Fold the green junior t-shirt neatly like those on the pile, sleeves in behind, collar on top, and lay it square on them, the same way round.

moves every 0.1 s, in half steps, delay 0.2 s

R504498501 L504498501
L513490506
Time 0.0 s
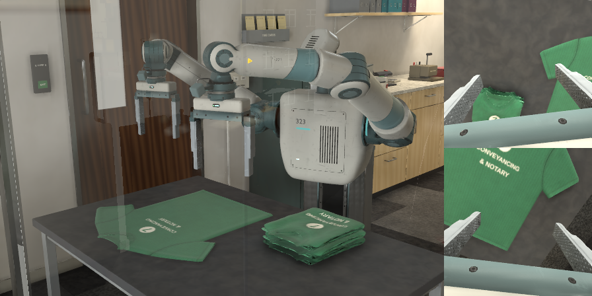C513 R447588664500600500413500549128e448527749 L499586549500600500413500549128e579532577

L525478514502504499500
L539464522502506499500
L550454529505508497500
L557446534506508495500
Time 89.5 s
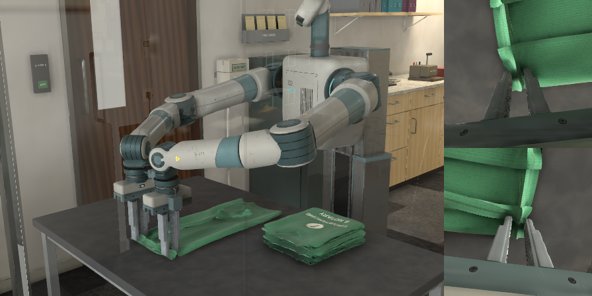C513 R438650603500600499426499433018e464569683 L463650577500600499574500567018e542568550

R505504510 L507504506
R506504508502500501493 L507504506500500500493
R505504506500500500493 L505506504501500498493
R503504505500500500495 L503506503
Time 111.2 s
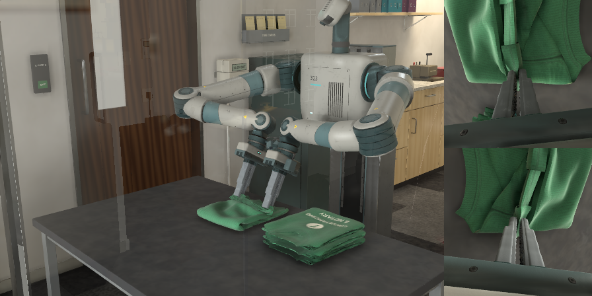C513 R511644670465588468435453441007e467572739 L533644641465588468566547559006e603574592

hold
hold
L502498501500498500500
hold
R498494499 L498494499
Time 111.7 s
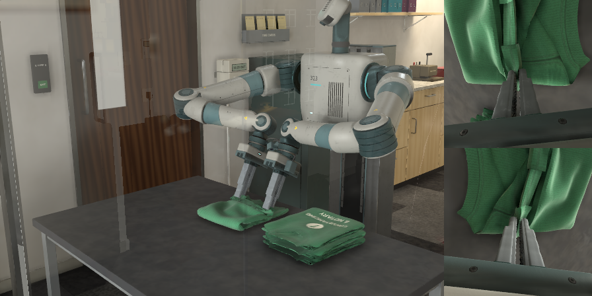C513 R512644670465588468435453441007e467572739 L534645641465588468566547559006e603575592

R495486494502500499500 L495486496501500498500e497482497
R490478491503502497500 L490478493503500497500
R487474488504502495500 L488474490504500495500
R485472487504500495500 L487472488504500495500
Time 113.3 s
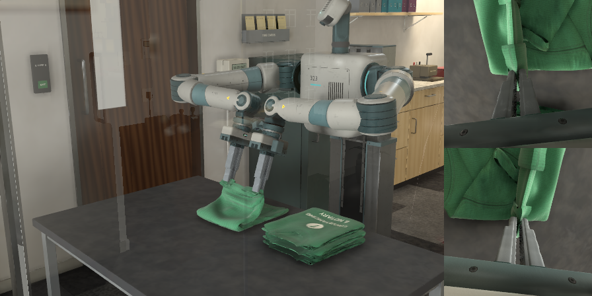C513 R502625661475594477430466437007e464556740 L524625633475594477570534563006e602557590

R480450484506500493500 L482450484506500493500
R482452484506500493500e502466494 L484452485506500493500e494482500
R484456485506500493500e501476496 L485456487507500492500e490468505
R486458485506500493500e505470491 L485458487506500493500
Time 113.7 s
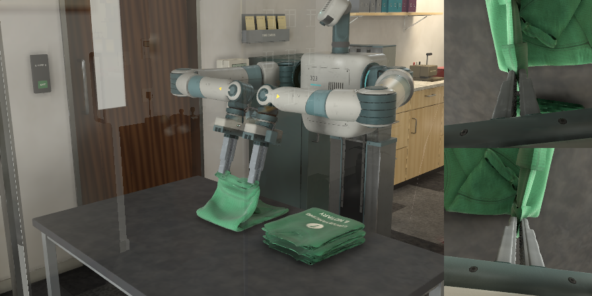C513 R498617658479596481429472436007e464550740 L521617630479596481571529564006e601552590

R487460488506500493500e505478489 L487460488504500495500
R487460488e505476491 L488462490504500495500
R488462490504500495500 L490464491504500495500
R488466490 L490466491
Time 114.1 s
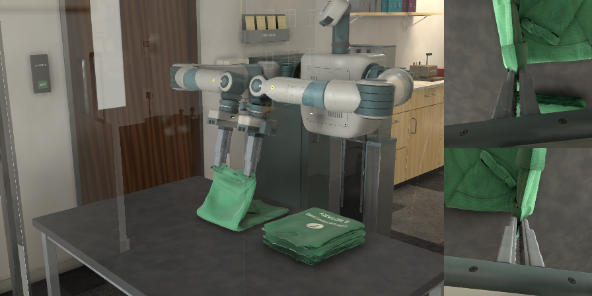C513 R495610655483597485428477435006e465545739 L518610627483597484572523565006e600547591

R488466490504500495500 L490468491503500497500
R490466491 L492468493503500497500
R492468493503500497500 L493470494504500495500
R495474494503500497500 L495476494
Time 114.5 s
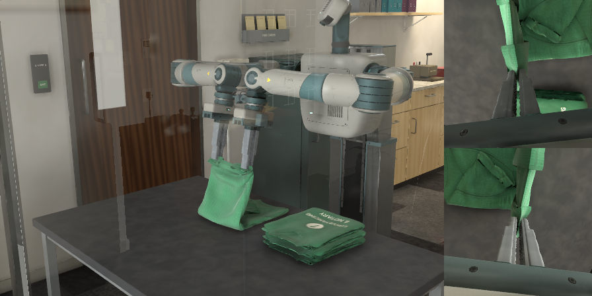C513 R493604653485598487427480434006e465542738 L516605626485598486573520566006e599544592

L497484497
hold
hold
R501498502
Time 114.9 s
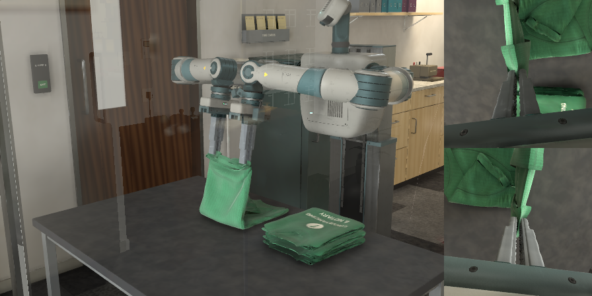C513 R492601652487598488427483434006e466541737 L515601625487598488573518566006e598542592

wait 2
R507506506499500502500 L508508507499500502500
R514516510497500503500 L513516512499500504500
R518524516496500505500 L518522516496500505500
R518524516496500505500 L520524516
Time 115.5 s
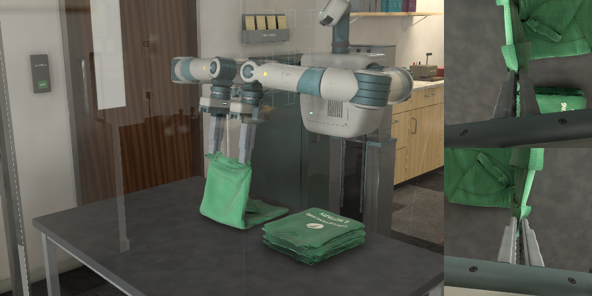C513 R492601653487598488427482434006e466541738 L516602625487598487573518566006e598543592

R518524518496500505500 L520524516496500505500
R518524516496500505500 L520526516496500505500
R518526516496500505500 L518526516496500505500
R518526516496500505500 L520526516496500505500
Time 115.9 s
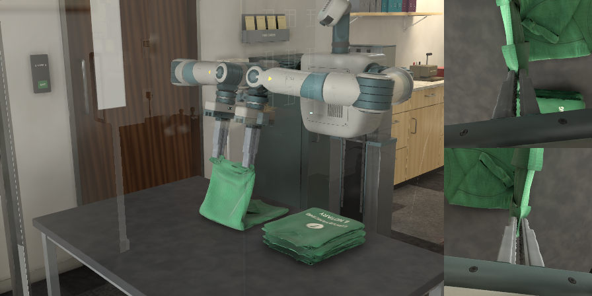C513 R495606655484598486428478435006e465544739 L519606628484598485572522566006e600546591

R518528518497500503500 L520526516496500505500
R520528518494500505500 L520526518497500503500
R520528516 L518526518495500503500
R518526516494500505500 L518528518494500505500
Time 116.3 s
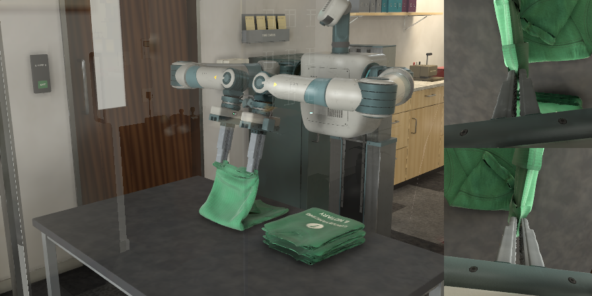C513 R498611658481597483428475435006e464547740 L522611630481597483572526565006e602549590

R518528516496500505500 L520528516
R518528518496500505500 L520528516496500505500
R520530516496500505500 L520528516496500505500
R520528516494500505500 L518528518496500505500
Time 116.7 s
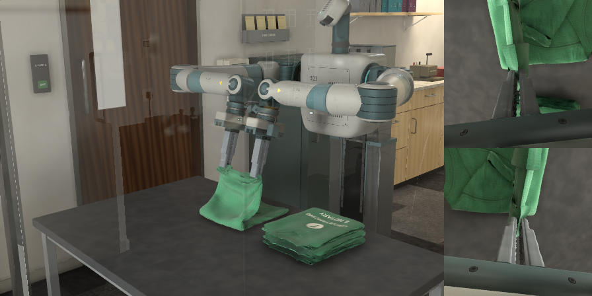C513 R501616660478596481429471436006e464550740 L525616633479596481571529564006e602552590

R520530516494500505500 L518530518496500505500
R520532518496500505500 L520532518496500505500
R520534518496500505500 L520532518494500505500
R520532516496500505500e501520496 L520532516494500505500e497520503
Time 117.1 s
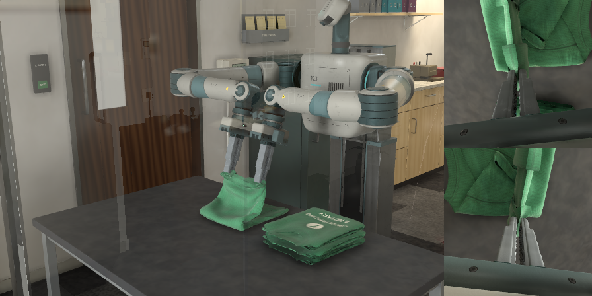C513 R504621663475594478430467437006e464554740 L527621636475595479570533564006e603556589

R520534518494500505500 L520532518494500505500e494520505
R518534518494500505500 L520532518496500505500
R518534518496500505500 L520534518496500505500
R518532516496500505500 L518532516496500505500
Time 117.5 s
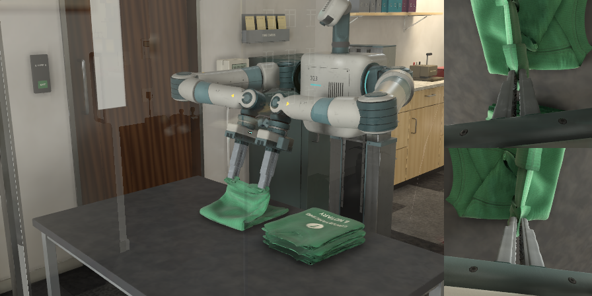C513 R507627666472593475431463438006e464558740 L531627639473593476569537563006e602560590

R520532516496500505500 L518532516494500505500
R518532516494500505500 L518532516494500505500
R518530518494500505500 L516530517494500505500
R516530515496500505500 L516530515496500505500
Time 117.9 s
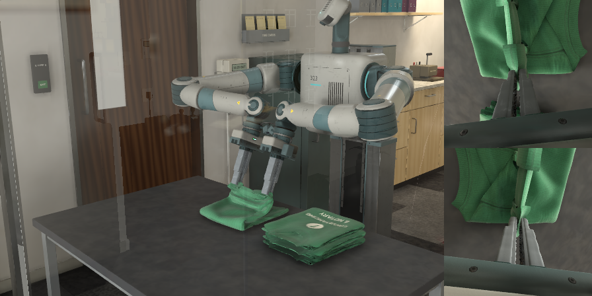C513 R510633668470591473432460439006e465563739 L534633641470592473568540561006e602565591

R514528515496500505500 L514526515496500505500
R515528513 L515526513
R513526512497500503500 L515526513497500503500
R513524512497500503500 L513526512
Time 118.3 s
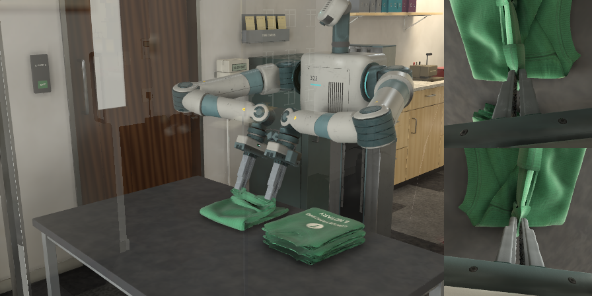C513 R513639671467590471433456440006e466568738 L536638644467590471567544561006e602570592

R513524512497500503500 L513524512497500503500
R512522510497500503500 L511522512497500503500
R508514507 L508514509
hold
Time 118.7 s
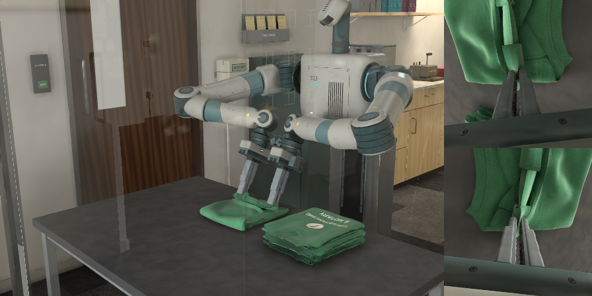C513 R515643673466589469434454441006e467572737 L538643646466589470566546560006e601574593

hold
hold
hold
L502498501
hold
R500500500
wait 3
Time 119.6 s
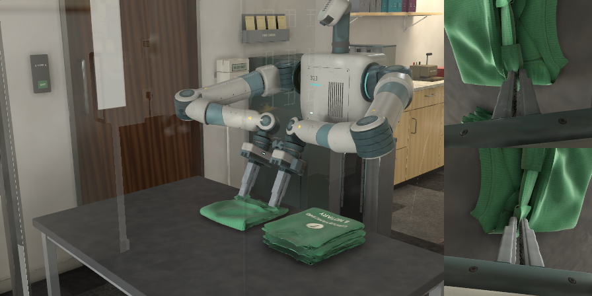C513 R515645673465588469434453441006e467573737 L539645646465589469565547560006e601575593

hold
R500498500504500495509 L500500500504500495509
R498498499509500490522 L499500498507500490522
R497498497512500487500 L497500497512500487500
R499500498513500485508 L499500498513500485509
R500500500513500485500e493482508 L500500500513500485500e504478493
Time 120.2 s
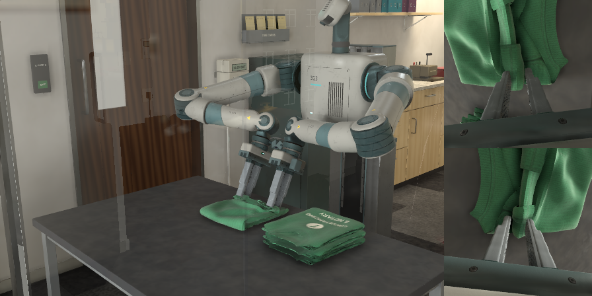C513 R515645673468590472433457439028e467572738 L539645646468590471567543561028e602574592

R502498501513500485504 L500500500513500485503
R501498502513500485500 L500500500513500485500
R502500501513500485500 L501502502515500486500
R503502503513500483500 L503502503515500486500
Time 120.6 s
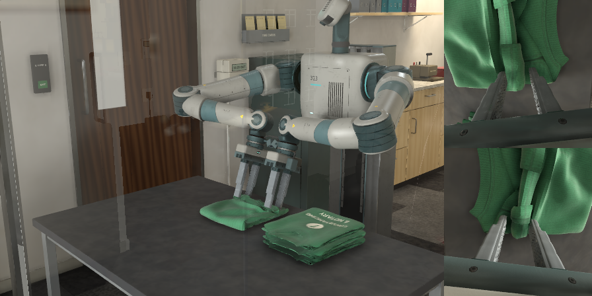C513 R515645672476595479429468437040e466569739 L538645645477595479570532564040e602571591

R505504504513500483500 L505504504515500486500
R508504507515500484500 L508504507513500483500
R512506510515500484500 L512506510513500483500
R513506512515500486500 L513506512513500483500
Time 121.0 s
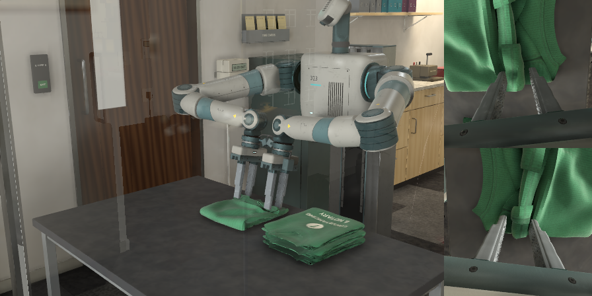C513 R515646673486598487427481435040e465568741 L539646646485598487573520566040e603570591

R515504513513500485500 L514506515515500486500
R517502513510500488500 L516502515512500489500
R518502516 L518500516
R520500518503500497500 L521500519503500497500
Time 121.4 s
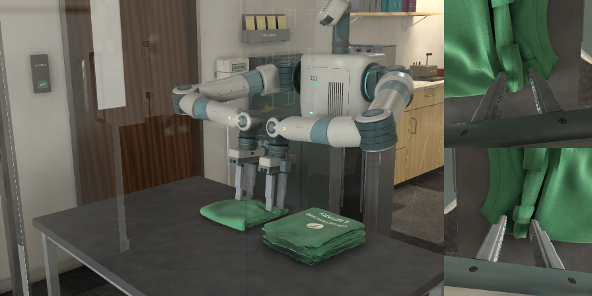C513 R517647674495600496426493433040e465569741 L540647648495600495574507567040e603570591

R523500521 L523500521
R525500522502500499500 L527500523501500498500
R526500524 L526500524
R526500524503500497500 L526500524503500497500
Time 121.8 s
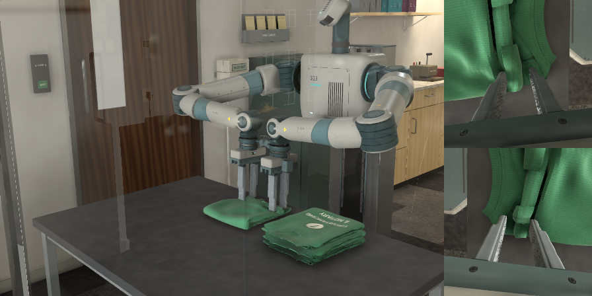C513 R520647677497600497426496433040e465570741 L544647651497600497574504567040e603571591

R524500524 L524500524
R521500521 L523500521503500497500
R520500518501500496500 L521500519
R517500513503500497500 L516500515
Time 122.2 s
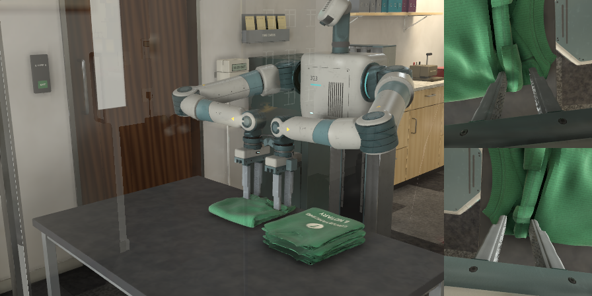C513 R524647681498600499425498433040e466571741 L548647654498600498574502567040e603572591

R512498510 L512498510503500497500
R507492506 L507492506
R503484503 L504484501
R499470502 L502470499500500500500
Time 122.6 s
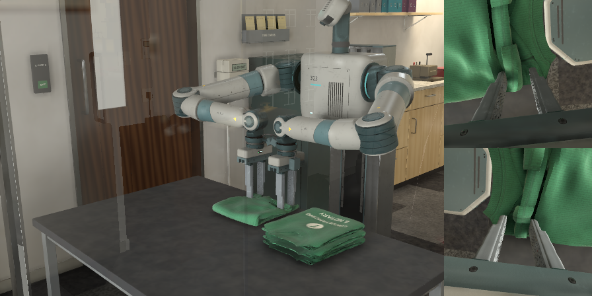C513 R527647683500600500425500433040e466571741 L550647657500600500574501567040e603573591

R496458499e494466500 L501458496
R494450498 L499450496
R492446498 L498446493
R492448498 L496448493
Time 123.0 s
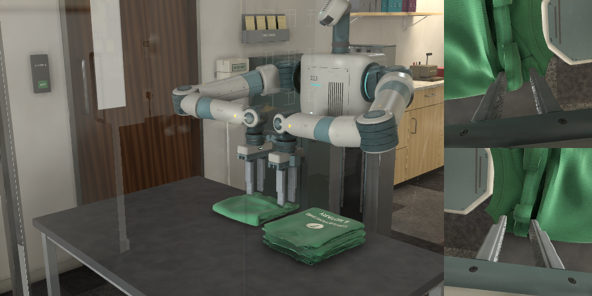C513 R526642683500600500426500433040e465566741 L551642656500600500574500567040e604569590

R492452498 L496452493
R491460495 L496460493
R489468495 L493466489
R486472492 L489472488
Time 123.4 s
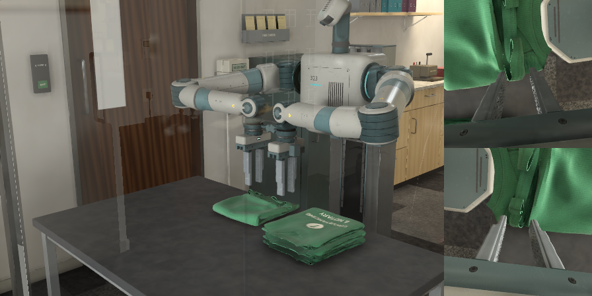C513 R525634683500600500426500433040e464561741 L550634655500600500574500567040e604563590

R483472489500500500503 L486474485500500500503
R479472485 L482474482
R478474483 L481474480500500500504
R475476480 L478474477
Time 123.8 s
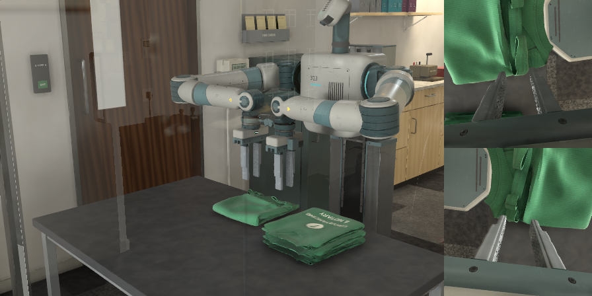C513 R522629681500600500426500433043e464557742 L548629652500600500574500567043e604560589

R471476477500500500505 L474476474e501478498
R468476474 L469476470
R465478471500500500503 L468478467500500500506
R461480470 L466480467
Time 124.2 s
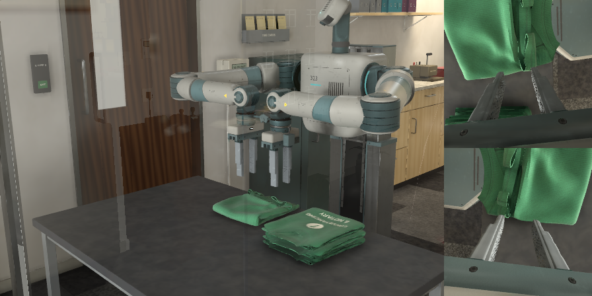C513 R517625677500600500426500433048e463555742 L544625648500600500574500567046e604557589

R460482467500500500504 L463480464498500501504
R458482465 L461482461
R457484462499500502504 L458484460499500502504
R453486461 L456486458500500500500
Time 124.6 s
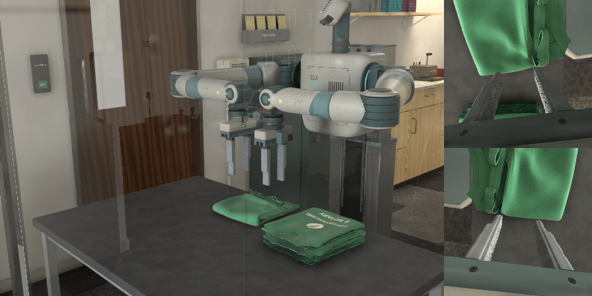C513 R511622672501600501426501433055e464553742 L537622642500600500574500567056e603554589

R452488458498500501505 L455488455500500500504
R449490455 L453490455
R450492458 L453494455
R465494471 L465496469
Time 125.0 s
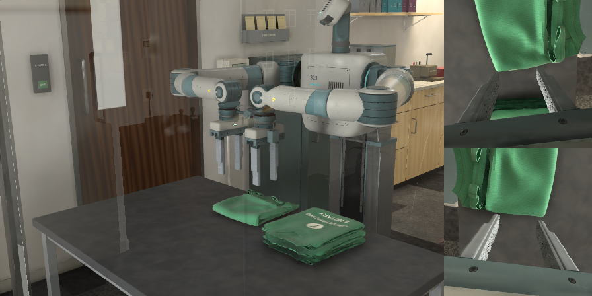C513 R502620664500600500426500433064e464552740 L529620634501600500574499567064e601553590

hold
R497498497
hold
hold
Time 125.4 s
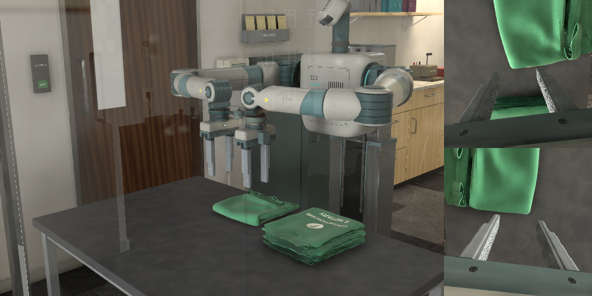C513 R496619660500600500426500433064e465552738 L524619629500600500574500567064e600553591

hold
B497500500
B486500500
B472501500
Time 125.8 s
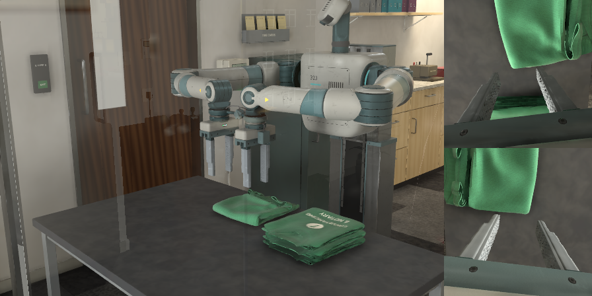C513 R497619660500600500426500433064e465552739 L524619629500600500574500567064e600553591

B458501499
B448501499
B442501499
B440501499
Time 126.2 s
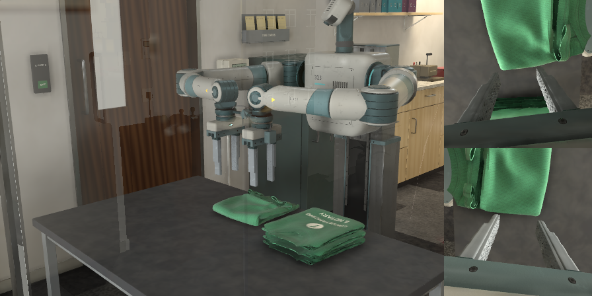C513 R507619669500600500425500433064e477552750 L534619638500600500574500567064e612553602

B443501499
B449501500
B459501500
B472501500
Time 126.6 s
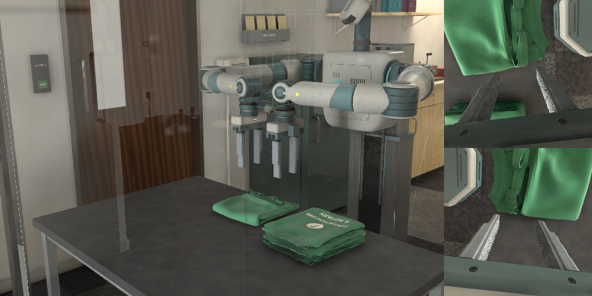C513 R526619686500600500425500433064e496552766 L553619656500600500574500567064e630553618

B487501500
hold
hold
hold
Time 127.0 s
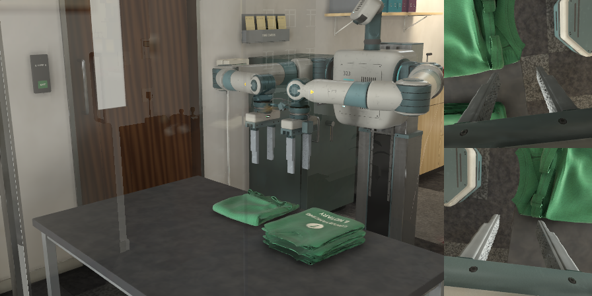C513 R534619693500600499425499433064e502552771 L561619662500600500574500567064e636554623

hold
hold
hold
hold
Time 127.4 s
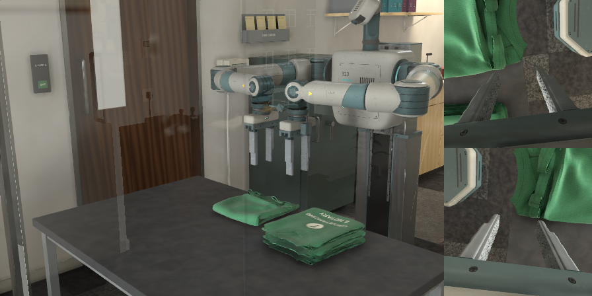C513 R533619692500600500425500433064e502552771 L560619662500600500574500567064e636553623

hold
hold
hold
R495512494500500500496 L491512495500500500496
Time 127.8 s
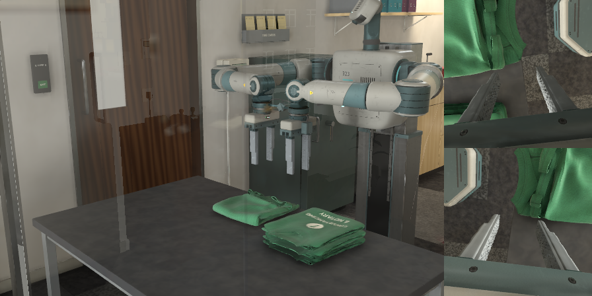C513 R533619692500600500425500433064e502552771 L560619662500600500574500567064e636553623

R486526483500500500493 L479526487500500500493
R482538478 L470538483
R480540475500500500497 L468540480500500500497
R483538478 L470536483
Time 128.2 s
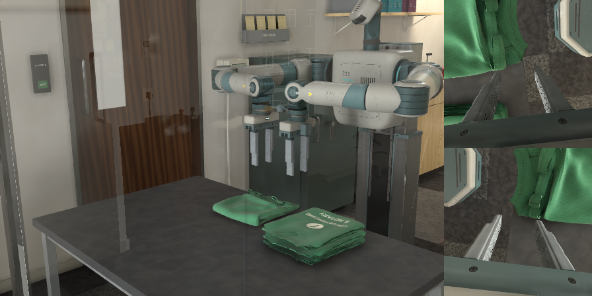C513 R532622690500600500425500433057e502554770 L558622660500600500574500567057e634556624

R485536481 L474536484
R486534483 L477534487
R486534483499498502496 L479532487499500502497
R489532486 L482532490
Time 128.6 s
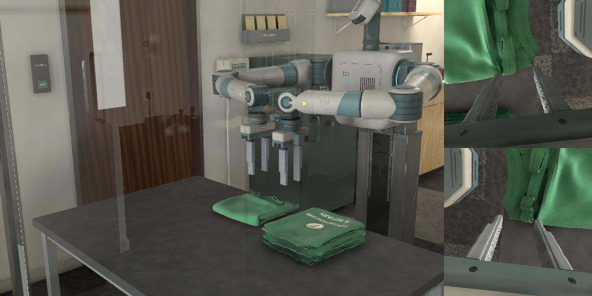C513 R529629686500600500425500434054e503558767 L553629657501600500574499567054e631559626

R491530489 L486530492
R494530492 L490530493
R497528495 L493528496
R499528498 L498528499
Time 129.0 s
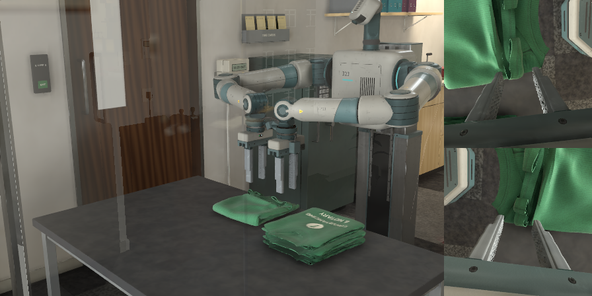C513 R526635684500600500426500433050e504561766 L550635655500600500574500567051e630563627

R500526500 L500528500
R499528502 L502528501
R501528502 L502528501
R501526502 L501526502
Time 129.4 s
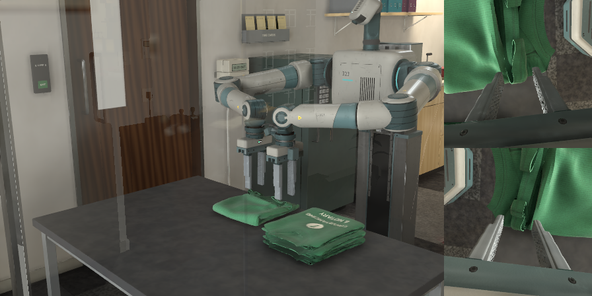C513 R526640683500600500426500433050e505564765 L549640655500600500574500567051e630566627

R502522501 L501522502
R502516501 L501516502
R502512501 L502510501
hold
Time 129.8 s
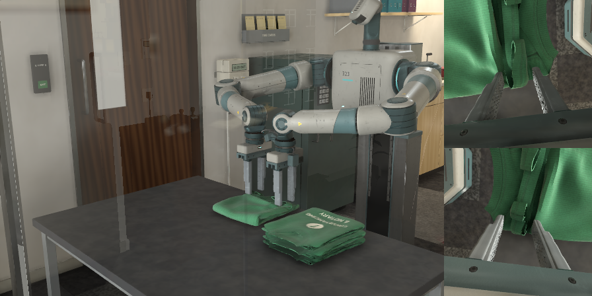C513 R526644683500600500426500433050e505567765 L549645655500600500574500567051e630568628

hold
hold
hold
R501500502 L501500502500500500497
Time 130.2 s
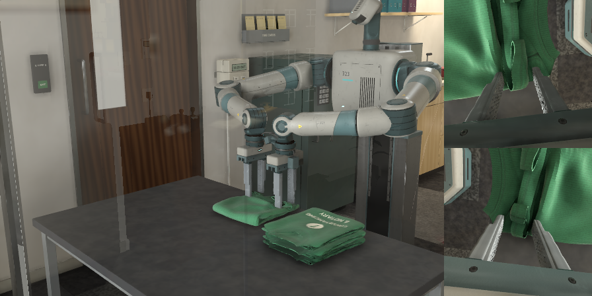C513 R526646683499600500426500433050e505568765 L549646654500600500574500567051e630569628

R503500503500500500495e501496498 L503500503500500500494
L503500505
R503498503500500500494 L505500506500500500495
R503498503
R503500503501500498493 L505500504500500500492
